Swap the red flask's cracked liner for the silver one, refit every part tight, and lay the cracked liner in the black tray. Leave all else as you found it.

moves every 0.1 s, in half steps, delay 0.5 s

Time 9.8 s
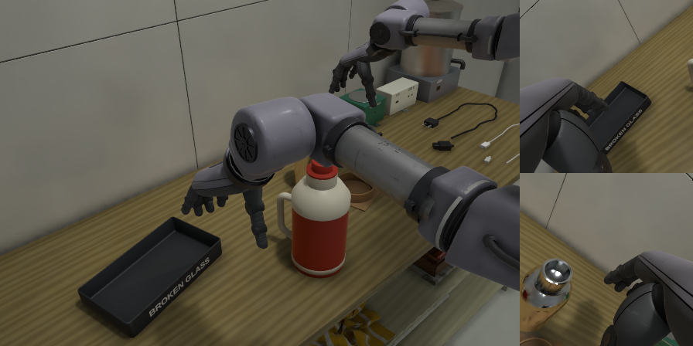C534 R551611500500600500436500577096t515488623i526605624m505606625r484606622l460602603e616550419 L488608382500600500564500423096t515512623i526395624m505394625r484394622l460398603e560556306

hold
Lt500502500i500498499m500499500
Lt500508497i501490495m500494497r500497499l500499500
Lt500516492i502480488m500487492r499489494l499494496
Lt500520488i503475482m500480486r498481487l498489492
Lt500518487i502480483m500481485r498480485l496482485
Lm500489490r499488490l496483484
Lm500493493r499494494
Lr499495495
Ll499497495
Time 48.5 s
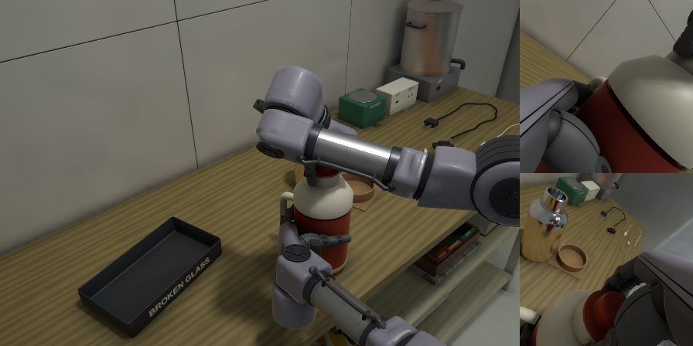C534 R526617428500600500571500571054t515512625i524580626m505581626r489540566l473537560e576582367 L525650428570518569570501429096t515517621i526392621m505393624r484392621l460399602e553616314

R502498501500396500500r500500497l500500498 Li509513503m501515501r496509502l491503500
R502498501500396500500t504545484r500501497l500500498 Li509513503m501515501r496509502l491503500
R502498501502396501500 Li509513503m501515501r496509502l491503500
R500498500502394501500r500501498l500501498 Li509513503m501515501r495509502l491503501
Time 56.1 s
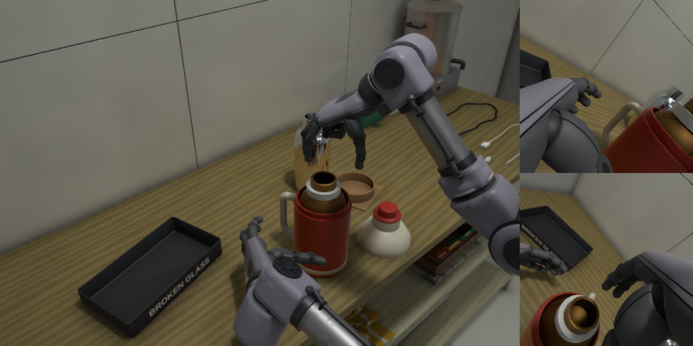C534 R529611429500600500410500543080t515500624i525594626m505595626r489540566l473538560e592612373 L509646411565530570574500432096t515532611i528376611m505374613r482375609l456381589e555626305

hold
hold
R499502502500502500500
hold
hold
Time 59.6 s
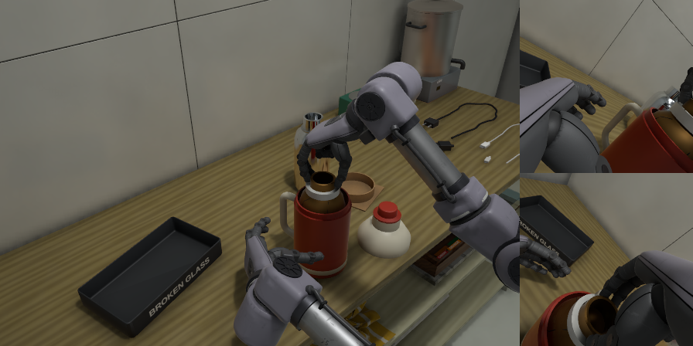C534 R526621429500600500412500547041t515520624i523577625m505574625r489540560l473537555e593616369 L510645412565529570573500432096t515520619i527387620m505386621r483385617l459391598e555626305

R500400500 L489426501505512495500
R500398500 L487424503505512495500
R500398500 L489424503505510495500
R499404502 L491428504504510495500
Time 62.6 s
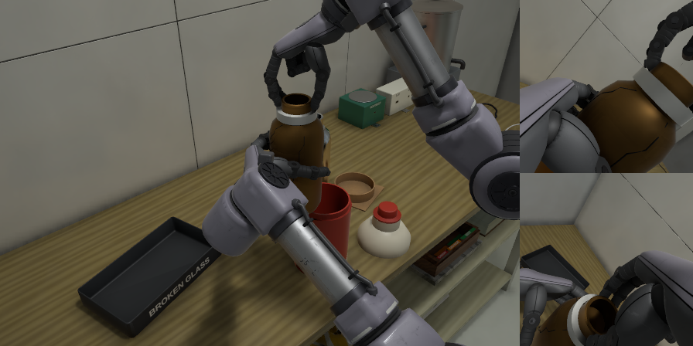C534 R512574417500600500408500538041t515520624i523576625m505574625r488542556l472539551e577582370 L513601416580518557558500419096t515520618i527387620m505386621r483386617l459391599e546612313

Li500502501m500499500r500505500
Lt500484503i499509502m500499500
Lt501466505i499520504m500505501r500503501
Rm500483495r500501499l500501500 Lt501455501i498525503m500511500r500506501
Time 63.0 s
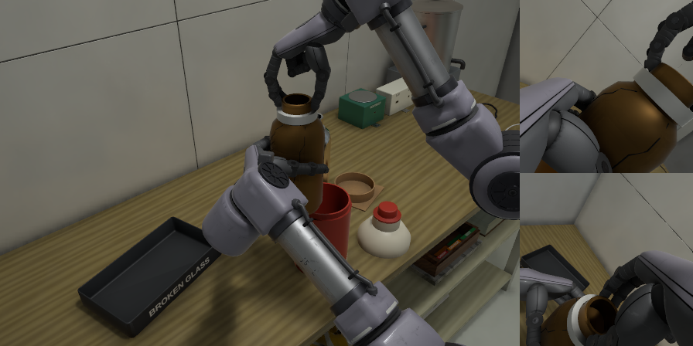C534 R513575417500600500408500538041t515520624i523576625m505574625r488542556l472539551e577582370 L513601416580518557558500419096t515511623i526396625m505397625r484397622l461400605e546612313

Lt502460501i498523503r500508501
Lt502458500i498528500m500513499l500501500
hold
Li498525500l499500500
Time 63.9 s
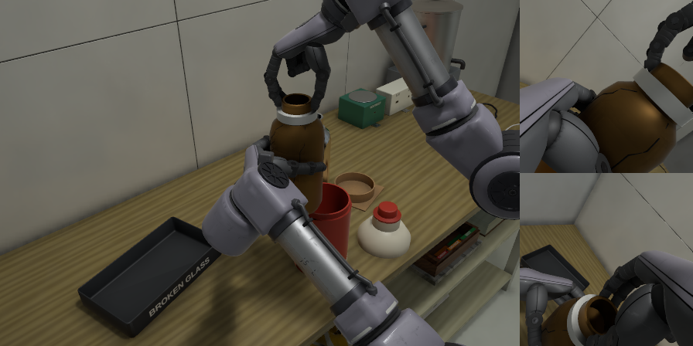C534 R512575417500600500408500538041t515520624i523576625m505574626r488543555l472540551e577582370 L513601416580518557558500419086t515504625i525403625m505403626r485403622l462405606e546612313

Rt500501500i500501500m500501500
Rt500499500i500501500
R500500500t500496500i500505500m500505500r500500501
Rt500491499i501508500m500507499r500498505l500499504
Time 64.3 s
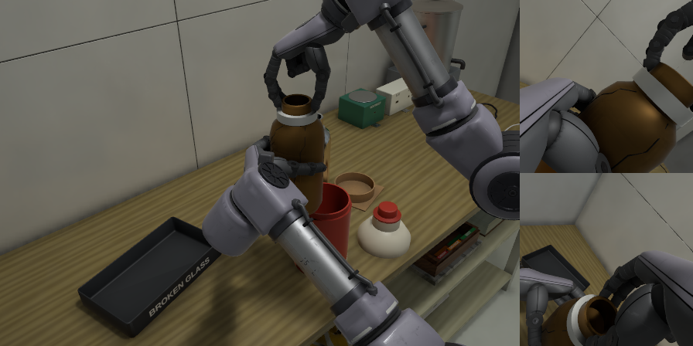C534 R512575417500600500407500537044t515517625i523577625m505575626r488543555l472540551e577582370 L513601416580518557558500419086t514504625i525403625m505403625r485403622l462405607e546612313

Rt500490500i501510500m500509499r500499505
Rt500490500i501510500m500510500r500499505l500499505
R500504500t500491500i501510500m500510500r500499505l500499504
R500510500500502500500t500493500m500508500r500499505l500499504
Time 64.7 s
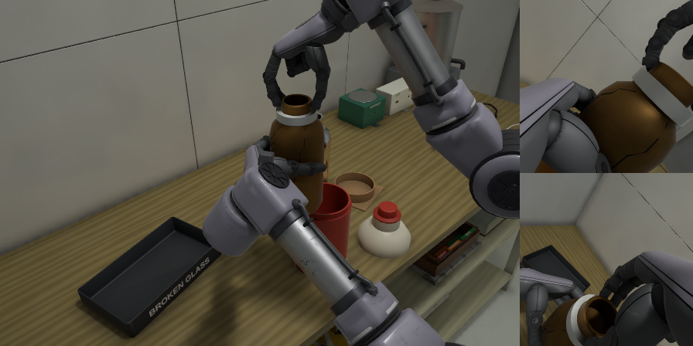C534 R512574417500600500407500537046t515517625i523579625m505577626r488543555l472540551e577582371 L513601416580518557558500419086t514504625i525403625m505403625r485403622l462406607e546612313

R500516500i500502500
R500518500i500499500 Lt503459501i499522502m500513500r500508501l499502501
R500514500i500498500 Li499522502r500508501l499502501
Li499523501r500508501l499502501
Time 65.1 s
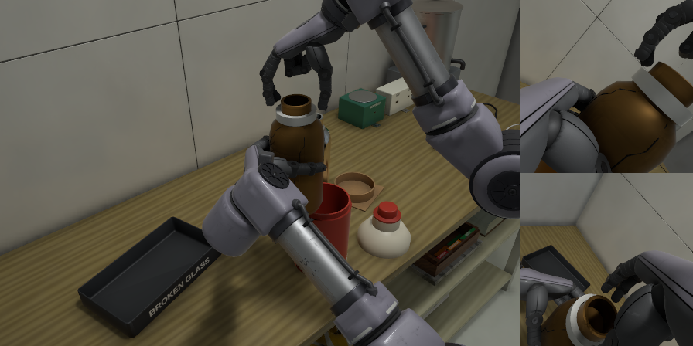C534 R512575417500600500407500537070t515505624i525592626m505588626r488541561l473539556e577582371 L513601416580518557558500419086t514504625i525403625m505403625r485403622l462406607e546612313

Li499524501r500508501l499502501
Li499524501r500508501l499502501
Li499523501r500508501l499502501
R498500501t500503500i500497500m500497500 Li499523501r500508501l499502501
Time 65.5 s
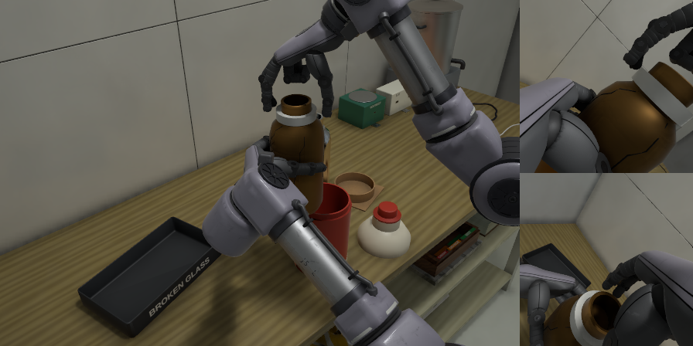C534 R513578417500600500407500538080t515499624i525595626m505594625r489541565l473538559e578585370 L513601416580517557558500419086t515504625i525402625m505403626r485402622l462406607e546612313

Rt500507500i499494500m500493500 Li499523501r500508501l499502500
R496502501500498500500t500510500i499491500m500490500 Li499523501r500508501l499502500
Rt500511500i499490500m500489500 Li499523501r500508501l498499500
Rt500511500i499490500m500489500 Li499523501r500508501l499503501
Rt500498500i500501500m500493500 Lt503460500i499523501r500508501l499504502
Rt501516499i500494500m500494499r500500499l500500499 Li499523501r500508501l499504502
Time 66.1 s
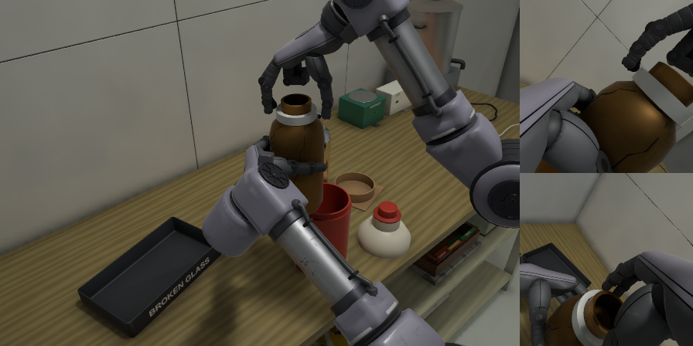C534 R512578417500600500407500538077t515501624i525592626m505593625r489541565l473538559e578585370 L513601416580517557558500419086t515504625i525403625m505403626r485402622l462406607e546612313

Rt503535494i499485498m500486496r500500497l500500497 Li499523501r500508501l499503501
Rt504548487i498477496m500479493 Li499523501m500514499r500508501l498501500
Rt504545487r500500497l500500498 Li499523501r500508501l498502501
Rt504547486i498475496m500476493r500500497l500500498 Li500523501r500508501l498503501
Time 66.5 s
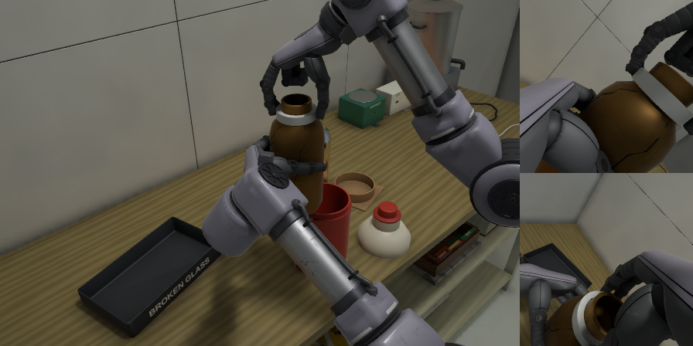C534 R512578417500600500407500537061t514507624i524584626m505582626r489541565l473538559e578584370 L513601416580518557558500419086t515504625i525403625m505403626r485402622l462406607e546612313

Rl500500498 Li500523502r500508501l498502501
R499494502r500500497l500500498 Li500523502m500514500r500508501l498501500
R499488502499502502500 Li500523502r500508501l498501500
R500480500r500501497l500501498 Lt501461500i500524501r500508501l498502501
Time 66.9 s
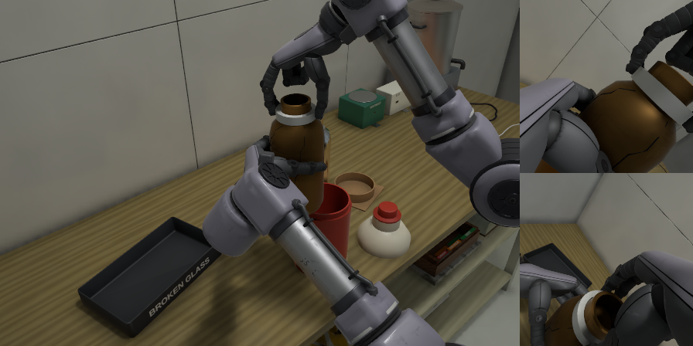C534 R512579417500600500407500537057t514511624i524583625m505582625r489541562l473538556e578584370 L513601416580518557558500419086t516504625i525403625m505403626r485403622l462406607e546612313

R500472500 Li500524501r500507500l498503501
R500468500 Li500524501r500507500l498502501
R500466500t506546486r500501499l500501498 Lt499460500i500523501r500507500l497500500
R500462500 Li500523501r500508501l497500500
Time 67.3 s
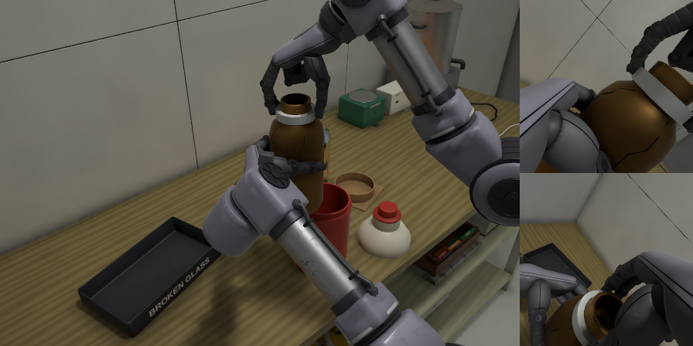C534 R512578417500600500407500538057t514511625i524583626m505582625r488541559l473538554e578584370 L513600417580518558558501419086t516504625i525403625m505403626r485403622l462407607e546612313

R498462499 Li500523501r500508501l498501500
R498466501 Li500523501r500508501l498502500
R499472502 Lt499461500i500523501r500508501l497500500
R500484500 Li500523501r500508501l498502501
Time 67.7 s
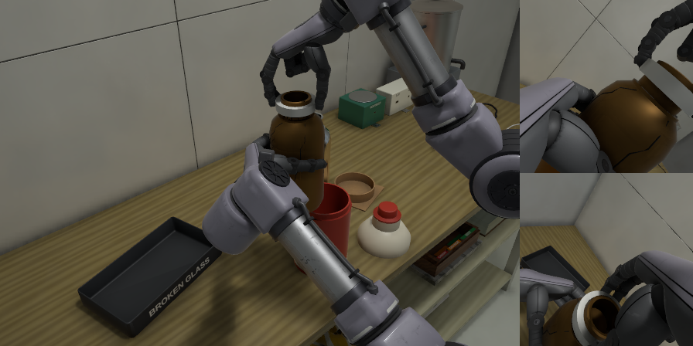C534 R512574417500600500407500538057t513511625i524583626m505582625r488542557l473539552e577582371 L513600417580518558558501419086t517504625i525403625m505403626r485403622l462407607e546612313

Li500523502r500508501l498503501
Lt502461501i500523502r500508501l497501500
Li500523502r500508501l497500500
Li500523501r500508501l498503501
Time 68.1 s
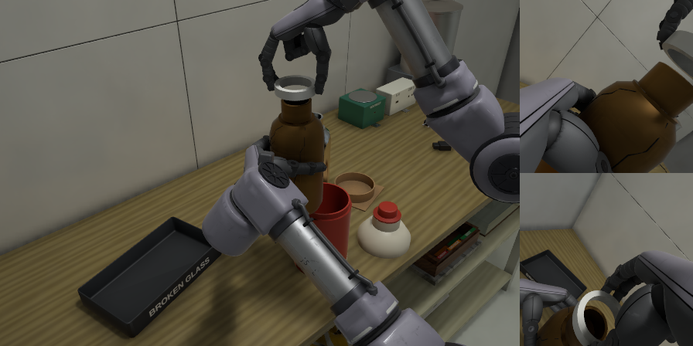C534 R512567417499600500407499538057t514511625i524583626m505582625r488542556l472540551e577575372 L513601416580518557558500419086t514504625i525403625m505403626r485403622l462405607e546612313

Rt507547486 Lt503460501i500523501r499508501l497499499 B504498500
Lt504460501i500523501r499508501l497500500 B515495500
Li501522501r499508501l498504501 B529491500
Li501522501r499508501l499495497 B544486500
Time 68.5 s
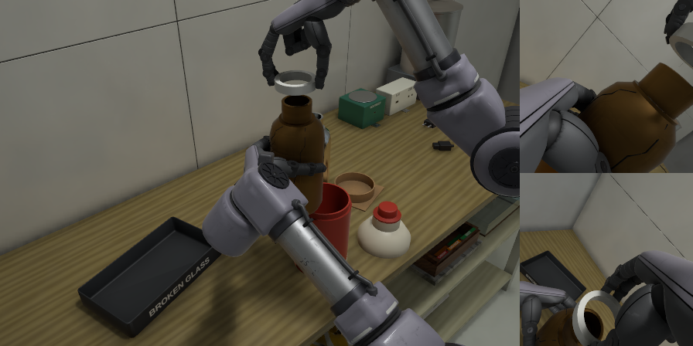C534 R512566417499600500407500538057t514511625i524583626m505582625r488542556l472540551e577574372 L513601416580517557558500419086t513504625i525403625m505403626r485402622l462404606e546612313

Lt504460501i501522501r499508501l499499499 B553483500
Li501522502r499507501l501505502 B558481499
Lt504461501i501522502r499508501l499495498 B556481499
Li501522502r499508501 B549484500
Li501523502r499507501l500503501 B537488500
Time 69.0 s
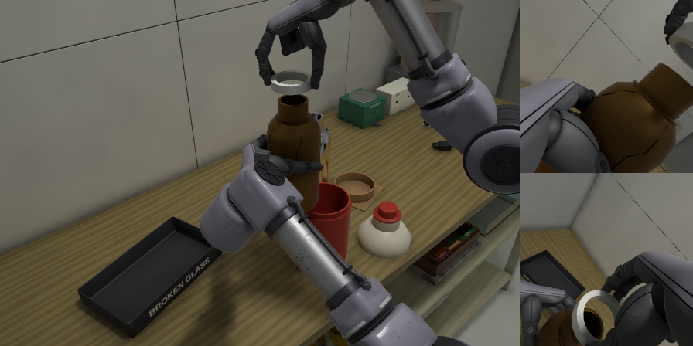C534 R509566421500600500407500538057t515511625i524583626m505582625r488542556l472540551e574574377 L511601420580517557558500419086t513504625i525403625m505403626r485402622l462405607e543612318

Li501523501m499514500r499507501l500501500 B523493500
Li501523501m499514500r499507501l499499499
Li501523501r499507501l498494497
Lt504461501i501522502r499507501
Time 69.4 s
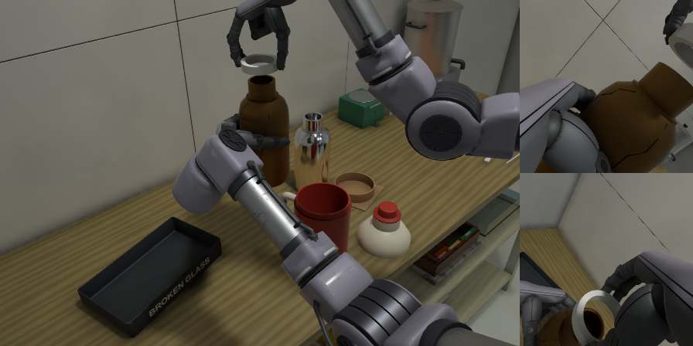C534 R496566442499600500408499538057t515511625i524583626m505582625r488542556l472540551e561574397 L497601442580517557558500419086t514504625i525403625m505403626r485402622l462404606e531612338

Li501522502r499507501
Li501523501m499514499r499507501l500501500
Li501523501m499514499r499507501
Li501523502m499514500r499507501
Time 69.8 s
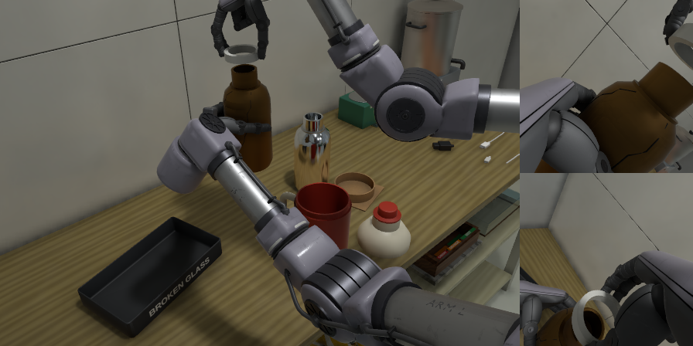C534 R490566452499600500408500538057t515511625i524583626m505582625r488542556l472540551e555574407 L491600452580517557558500419086t514504625i525403625m505403626r485402622l461400604e524612348

Li501523502m499514500r499507500l499499499
Li501523502m499514500r499507500
Li501523501m499514499r499507501
R500494500 Lt503462501i501523501m499514499r499508501
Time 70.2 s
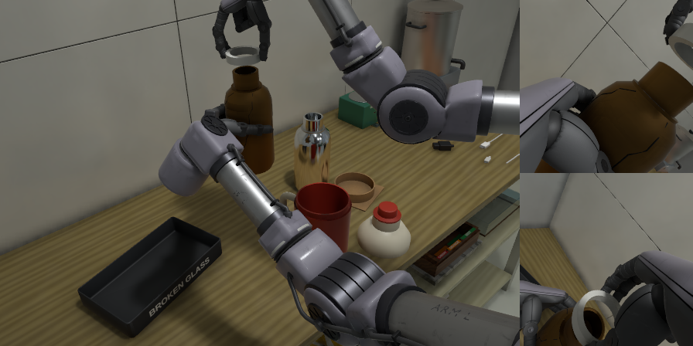C534 R490566451499600500408499538057t515511625i524583626m505582625r488542556l472540551e555574406 L492601451580517557558500419086t515504625i525403625m505403626r485402622l460398603e525612348

R503494505 L495502496497498503500i501523502m499514500r499508501
R508496510t504547485 L489504493496496507500i501523502m499514500r499507501
R518500524 L478510488490494514500i501523502m499514500r499507501
R528498535 L468518481484492520500t502462501i501523501m499514499r499507501
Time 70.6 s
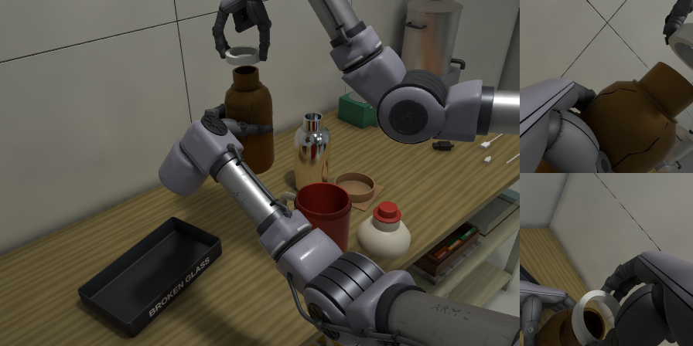C534 R490566451499600500408500538057t515511625i524583626m505582625r488542556l472540551e555574406 L492601451580517557558500419086t515504625i525403625m505403626r485403622l460398602e525612348

R539498548 L461522477482490528500i501523501m499514499r499507501
R543500553 L459524474481488530500i501523501m499514499r499507501
R547510556 L459526474479488530500i501522502m499514500r498507501
R543520553 L461526477479488530500i501522502m499514500r498507501
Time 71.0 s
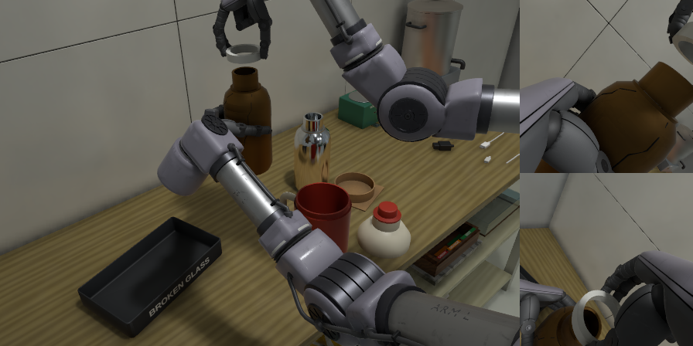C534 R491565452499600500407500538057t515511625i524583626m505582625r488542556l472540551e555574407 L491601450579520558559500419086t515504625i525403625m505403626r485403622l460397602e525612347

R542532551 L459524476479488532500i501523502m499514500r498507501
R539540548 L459524476479488532500i501523501m499514499r498507501
R537550546 L459526474479488530500i501523501m499514499r498507501
R534552543t507546486 L461526475479486530500i501523501m499514499r498507501
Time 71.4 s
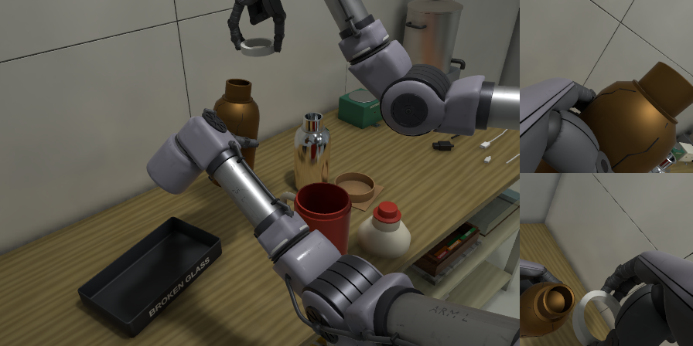C534 R499565462499600500407499538057t514511624i524583626m505582625r488542556l472540551e560576416 L482607445568543560565502424086t515504625i525403625m505403626r485402622l460397602e524613347

R534556543 L461528477479486532500i501522502m499514500r498507500
R534556543 L462526479479488532500i501522502m499514500r498507500
R534556543 L460526479479488530500i501523502m499514500r498507501
R534556543 L461526477479488530500i501523501m499514499r498508501
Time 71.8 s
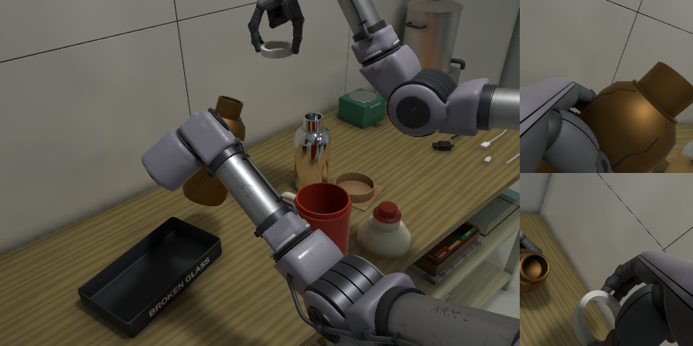C534 R507571471499600500408499538057t514511624i524583626m505582625r488542556l472540551e565581421 L474613441553562557570506429086t515504625i525403625m505403626r485402622l460397602e525613347

R534554541 L463528477479488530500i501523501m499514499r498508501
R534556541 L460528479479488530500i502523501m499514499r498507501
R536558543 L458528478479486532500i502522502m499514500r498507501
R534556543 L460528479479486532500i502522502m499514500r498507501
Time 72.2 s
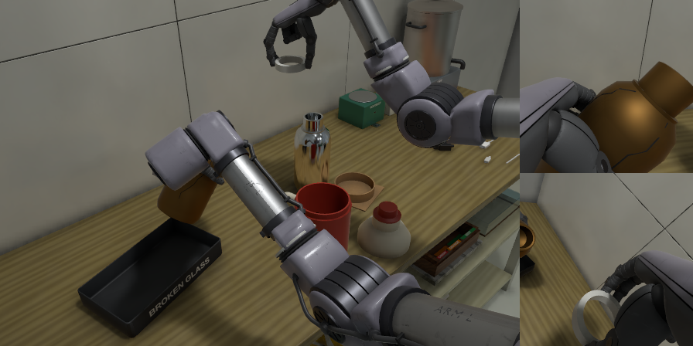C534 R514582480499600500407499538057t515511625i524583626m505582625r488542556l472540551e571589426 L465620435533579551575511435086t515504625i525403625m505403626r485402622l460397602e527613348

R529552537 L463530477479488532500i502523502m499514500r498507501
R523550531 L463532477477488529500i502523501m499514499r498507501
R514548518 L460530479479486530500i502523501m499514499r498507501
R506542510 L460528479479486532500i502523501m499514499r498507500
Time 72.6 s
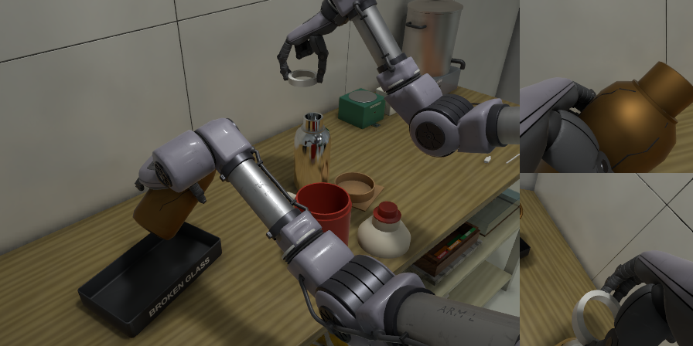C534 R521594488499600500407500538057t515511625i524583626m505582625r488542556l472540551e579597431 L456626430511591541577518439086t515504625i525403625m505403626r485403622l460397602e529614348

R503534503 L460530479479488532500i502522502m499514500r498506500
R502522501t504546485 L462534479480488528500i502522502m499514500r498507500
R500512500 L469542483485490523500i502523502m499514500r498508501
L480550490489494516500t501463501i502523501m499514499r498508501
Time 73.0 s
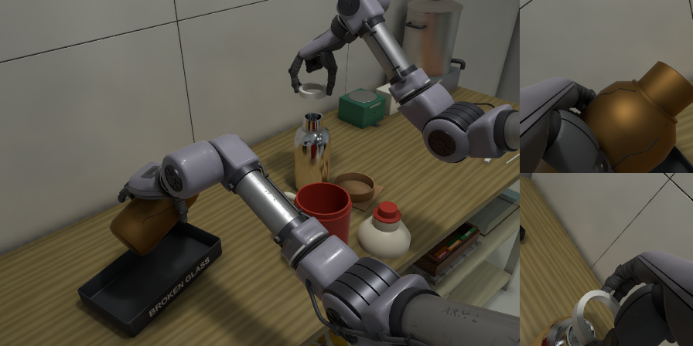C534 R528606497500600500407500538057t515511625i524583626m505582625r488542556l472540551e588603434 L446633424485596524578526443086t515504625i525403625m505403626r485403623l460397602e531615348

L491548495495498509500i502523501m499514499r498508501
L496538499i502523501m499514499r498507501
L498522499499500502500i502522501m499514500r498507501
Li502522502m499514500r498507501
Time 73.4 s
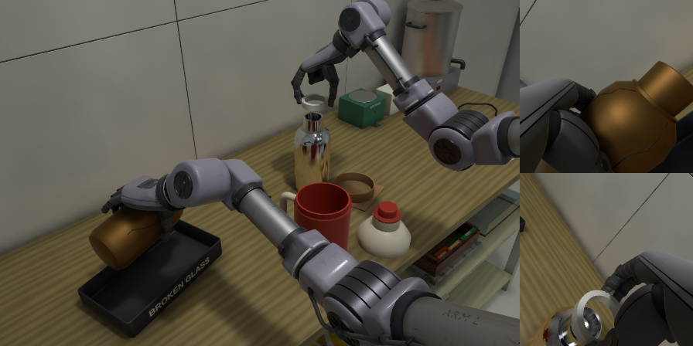C534 R528612497500600500408500538057t515511625i524583626m505582625r488542556l472540551e590606434 L438639420466594510577534446086t515504625i525403625m505403626r485403622l460397602e531616348

Li502522502m499514500r498507501
Li502522501m499514499r498507501
Li502523501m499514499r498507501
Li502523501m499514499r498507500
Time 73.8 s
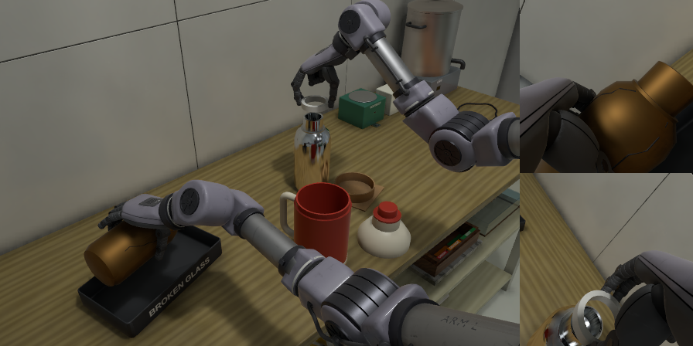C534 R528613497500600500408500538057t514511624i524583626m505582625r488542556l472540551e590606433 L435648418459591505576537446086t515504625i525403625m505403626r485403622l460397602e530618346

Li502522501m499514499r498506500
L498498499i502522502m499514500r498507500
Li502522502m499514500r498508501
Li502522502m499514500r498508501
L500498500t500463501i502523501m499514499r498508501
Li502523501m499514499r498507501
R498504501 L500504500i503523501m499514499r498507501
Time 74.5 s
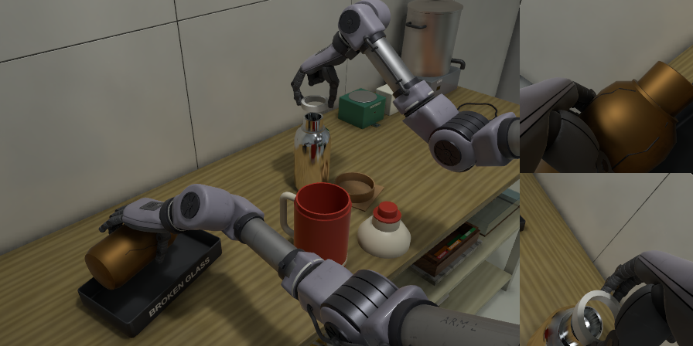C534 R528613497499600500408500538057t514511624i524583626m505582625r488542556l472540551e590606433 L435650418459591505576537446086t515504625i525403625m505403626r485403622l460397602e530618346

R496514501 L500516500i503522501m499514499r498507501
R496522499498500501500 L500532500i503522501m499514499r498507501
R499526498 L500544500i503522502m499514500r498507501
R498524499 L500548500i503522502m499514500r498507501
R498520501 L500540500i503522502m499514500r497507501
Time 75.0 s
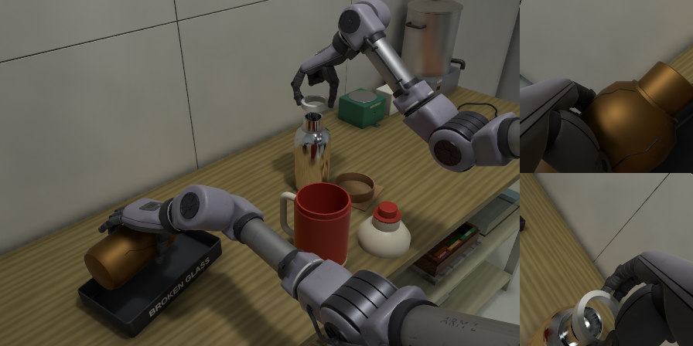C534 R528613497499600500408500538057t514511624i524583626m505582625r488542556l472540551e590606433 L435650418459591505576537446086t515504625i525403625m505403626r485403622l460397602e530618345

R498518501 L500528500i503523501m499514499r497507501
R500516500 L499518502i503523501m499514499r497507501
R500514500 L500514500t502463501i503523501m499514499r497507501
L500506500i503522502m499514500r497507500
